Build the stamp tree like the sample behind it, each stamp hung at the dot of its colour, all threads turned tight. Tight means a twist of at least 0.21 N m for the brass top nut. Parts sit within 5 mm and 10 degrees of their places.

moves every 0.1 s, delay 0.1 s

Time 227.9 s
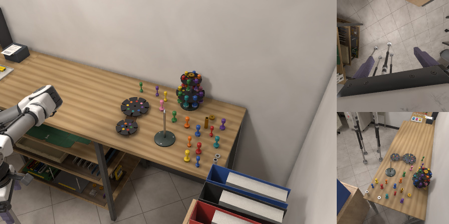C543 R379725390500600500516500401110e388691477

hold
B501499501
B503496504
B507493509
B510489513
B514485518
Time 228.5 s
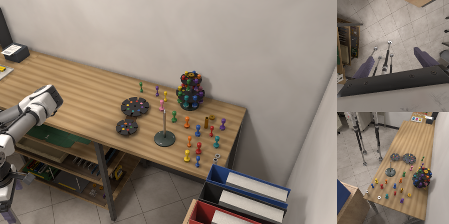C543 R382725391500600500518500402110e391691478

B517480522
B521477526
B524474530
B527472534
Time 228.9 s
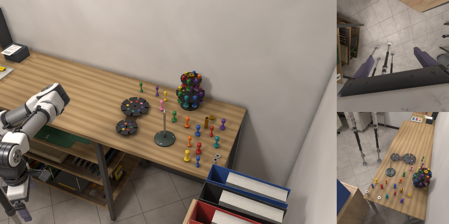C543 R395725393500600500524500403110e398691480

B529469537
B532466540
B534463543
B537462545
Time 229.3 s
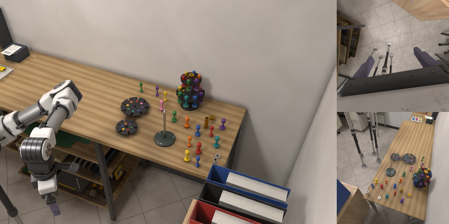C543 R415725399500600500535500406110e410691486

B538460548
B540458550
B541457551
B543456552
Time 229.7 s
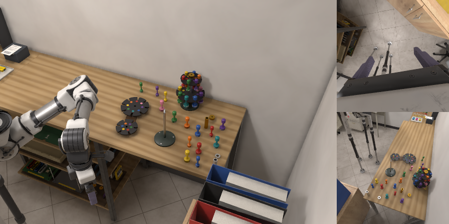C543 R441725409500600500547500412110e423691495

B543456553
B543455554
B543455554
B543455553
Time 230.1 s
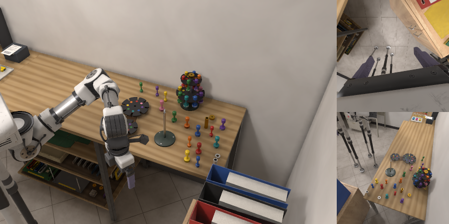C543 R467725424500600500560500420110e436691507

B543456552
B542457551
B540459550
B538460549
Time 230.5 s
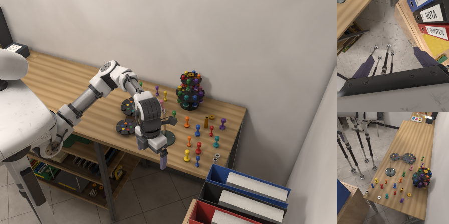C543 R490725443500600500572500430110e447691520

B537462546
B535463543
B532466540
B530468538
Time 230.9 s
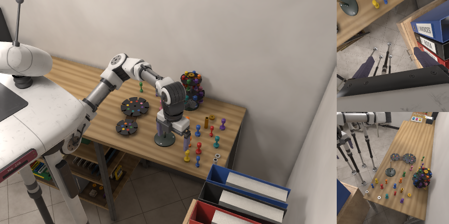C543 R507725462500600500580500440110e454691532

B527471534
B524474530
B520478526
B517481523
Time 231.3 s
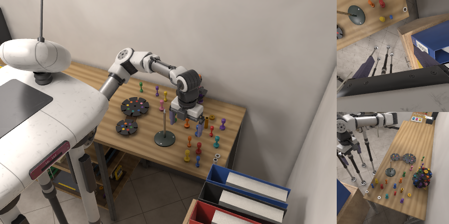C543 R518725477500600500585500448110e459691541

B514484518
B511488514
B508492509
B504496505
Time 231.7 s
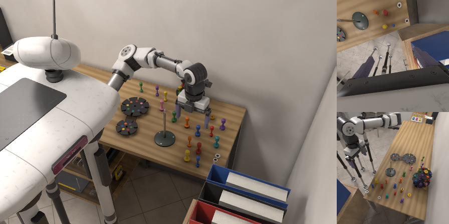C543 R523725485500600500588500452110e460691546

hold
hold
hold
hold
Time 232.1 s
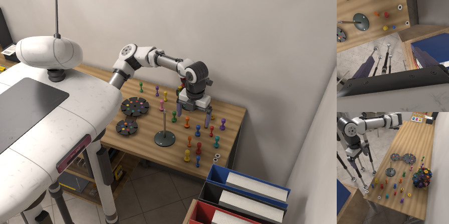C543 R523725486500600500588500453110e460691546

R501502502500499500500
R504508510497493501500
R507517521494485502460
R511528533490476503460
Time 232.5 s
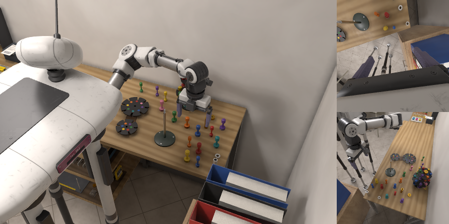C543 R524727489500600497591499459110e459694548

R515535542488470503460
R517538546486467502500e476531521
R517539547486466501500e473531520
R517539548486466499460e472532518
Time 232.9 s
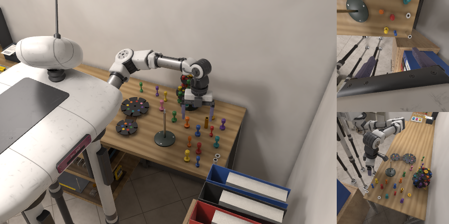C543 R530742506501598479600499501088e450706557

R518539548486466496466
R518539548487465494500
R519539549487465493500
R519539549488465492500e468536509
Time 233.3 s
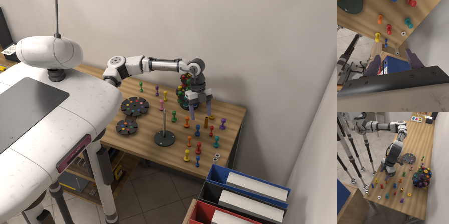C543 R538758526520591465587499549055e437722563

R519540550489465490500e468535505
R519540551491464488500e468534503
R519539550492464487500
R518535546494467487500
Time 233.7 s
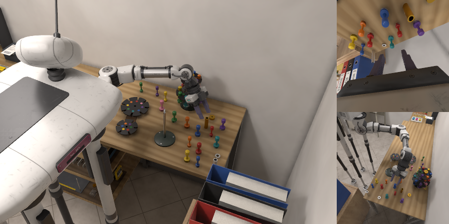C543 R545775547550581469552500585046e425737564

R515528538496473489500
R509517522499484493500
hold
hold
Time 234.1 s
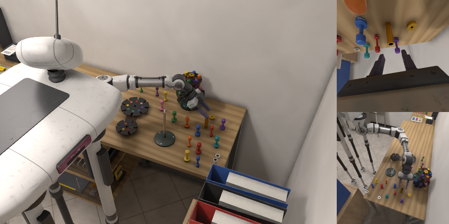C543 R550785560568572484523500597046e421744563

R500499500500500500500
R500499500
R500502500
R499512499e499503499
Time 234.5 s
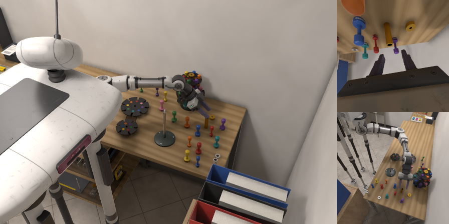C543 R550785560568572484523500597046e421744563

R499524498e499508498
R499527499
R500524499500500500463
R499514500
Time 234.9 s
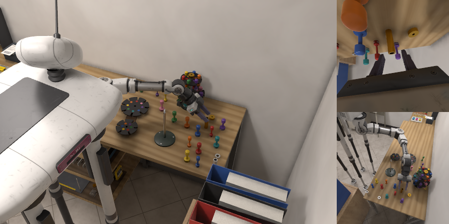C543 R550793560568572484523500597046e420748563

R500507500
hold
hold
hold
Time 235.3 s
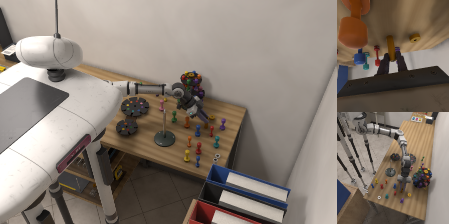C543 R550796559568572484523500597018e421749562

hold
hold
R496485500500502500500
R492468499500506501500
R482453498501513502500e493477505
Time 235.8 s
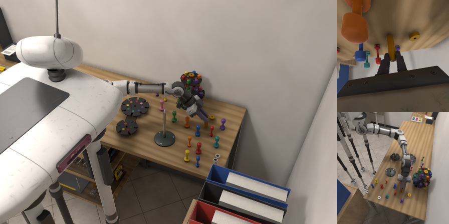C543 R548790560567572482526500597018e419747563

R474448495501520503500e491478504
R467445493501526502500e490479503
R463446490501529502500
R458449486500531501500
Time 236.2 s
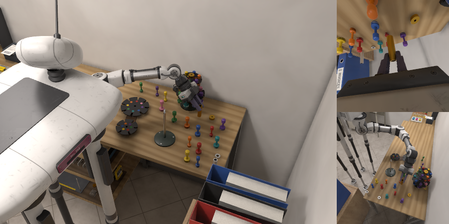C543 R536769557555575463556499583018e416738564

R455453481499533500500
R452456478498535499500e495488500
R450458476498535499500
R448462475499534500500
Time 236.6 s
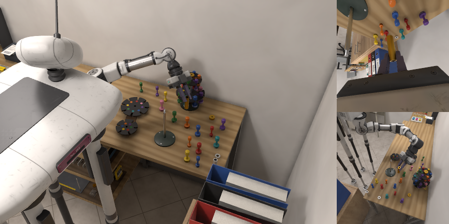C543 R517750548533574441588499548018e413733564

R447468474499533500500
R450480476498530500500
R457492479497525500500e491504499
R474500487498515501500e494503499
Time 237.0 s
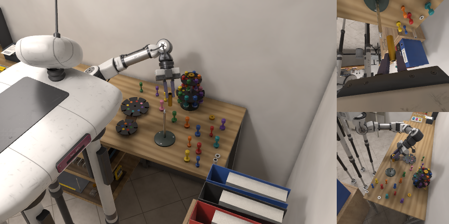C543 R499741539509573433599499513018e411731564

R490501495499506501500e499500500
hold
hold
hold
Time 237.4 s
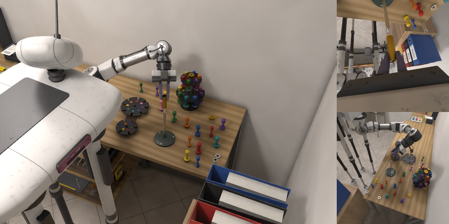C543 R494741537502572431600500503018e410732564

hold
R500505500
R500510499
R500513499
R500512500
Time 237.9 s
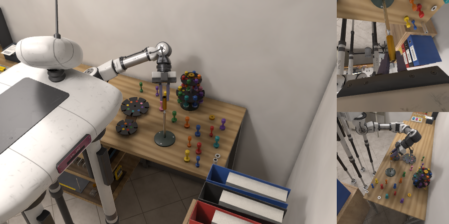C543 R494745537503572431600500504018e409734564

hold
R499502500
hold
R500500500
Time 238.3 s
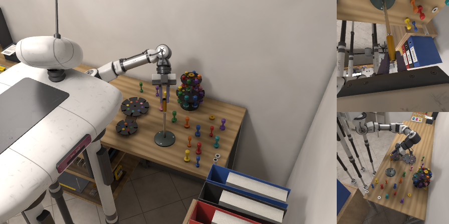C543 R494747537503572431600500504018e409735564

R500501500
R500508500
R500517500
R500530500
R500540500
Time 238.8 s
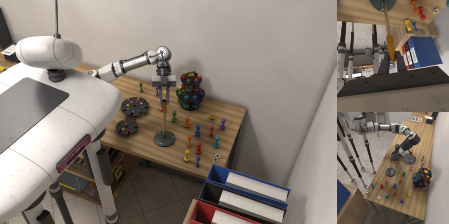C543 R494752537502572431600500504018e408739563

R500545500e494524495
R500546500e494521495
R500546500
R500546500
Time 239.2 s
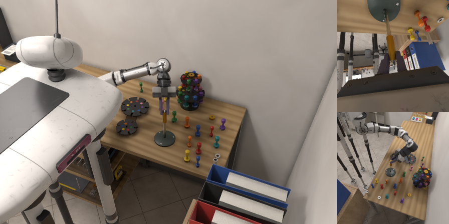C543 R494770537502572431600500504018e406749561

R500545501
R500543500
R500533500
R500520500500500500528
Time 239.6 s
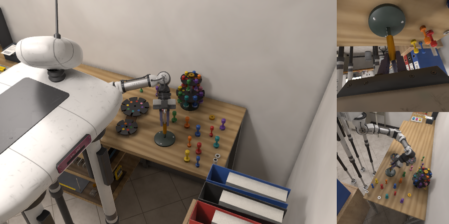C543 R494789537502572431600500504018e405759558

R500510501e499501499
R500505500
hold
hold
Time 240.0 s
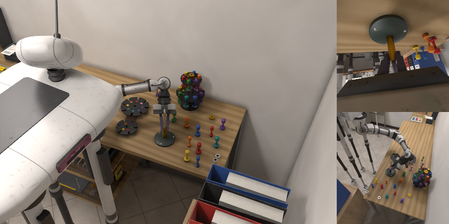C543 R494793537502572431600500504020e405759558

hold
hold
hold
hold
R499490512
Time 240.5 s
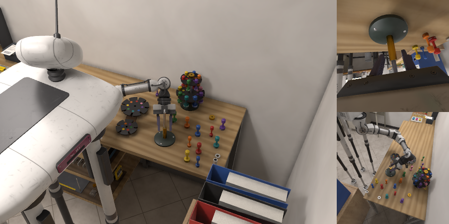C543 R494793537502572431600500504046e405759558

R496481526502501500540
R489482542506502500540e496466510
R481491551509503500540e491459510
R473499558512503500540e485456507
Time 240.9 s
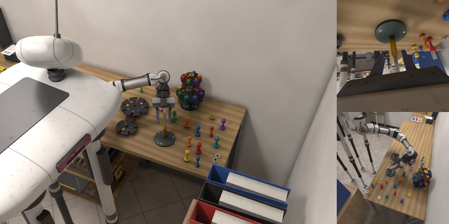C543 R491787549501576435600500502046e404748561

R468506559513504500540e486469503
R463509558513506500540e483479499
R461511556512507499537e485488498
R461512556512506499500e485491497
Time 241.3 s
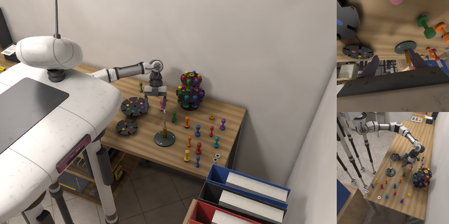C543 R477789573498586449600500495088e398738562

R463512557513506499500e489492498
R466513558513506499500e492494498
R469513558512505499500e497497499
R472512553511504499500e501497501
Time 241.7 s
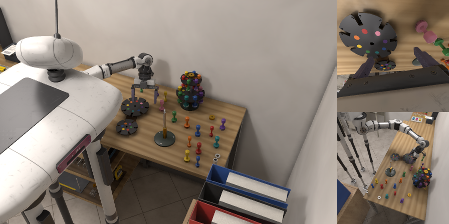C543 R462794597496593464599499486110e395735561

R478510544509504499500e500497499
R487506526506503499500
R496503510
hold
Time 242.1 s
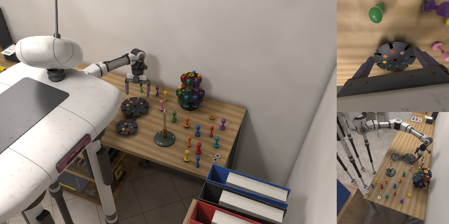C543 R454797612496597474598500482110e395735561

hold
hold
hold
R500512500
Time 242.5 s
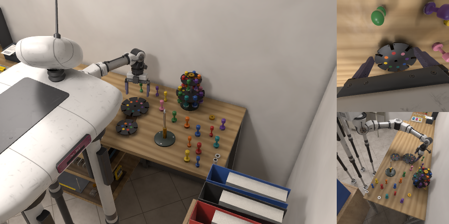C543 R454797612495597475598500482110e395735561

R500522499501500500500
R501525499
R501519500500500500480
R500511501
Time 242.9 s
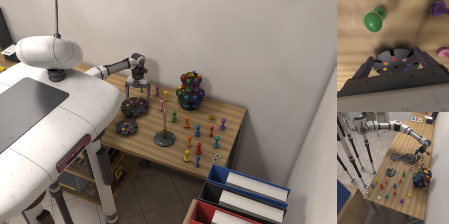C543 R454806611495597475598500482110e396739561

R500506500
hold
hold
hold
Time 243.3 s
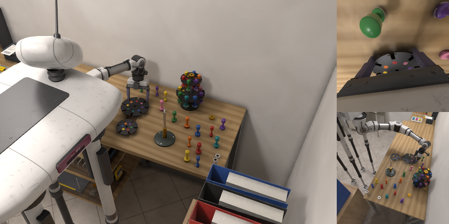C543 R454807611495597475598500482100e396740561

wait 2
R502485495500506500500
R505470489500515500500e499481503
R510460479500528500500e499474503
R514460471499539501500e503475503
